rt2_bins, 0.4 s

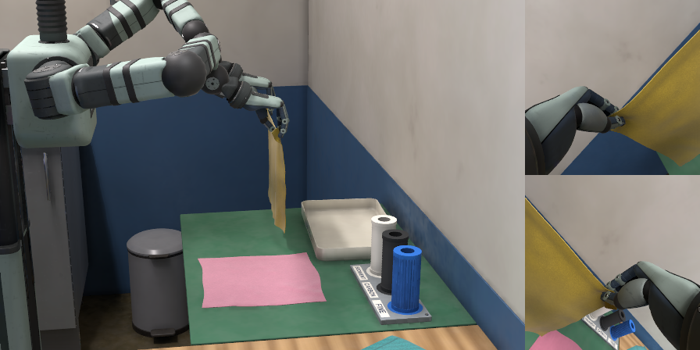R 562 -98 300, 34 -1 -94, 94 1 34, 0, tips 12 34 104, 18 42 105, 4 40 106, -10 38 102. L 564 110 301, 34 0 -94, -94 0 -34, 0, tips 13 -33 105, 19 -41 105, 5 -40 106, -10 -38 102. Base. Camera 310 -1913 780, 11 95 -30, 99 -12 -1

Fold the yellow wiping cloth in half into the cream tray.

0 128 128 128 128 128 128 255 128 128 128 128 128 128 128 128 128 128 128 128 128 128 128 128 128 128 255 128 128 128 128 128 128 128 128 128 128 128 128 187 117 128
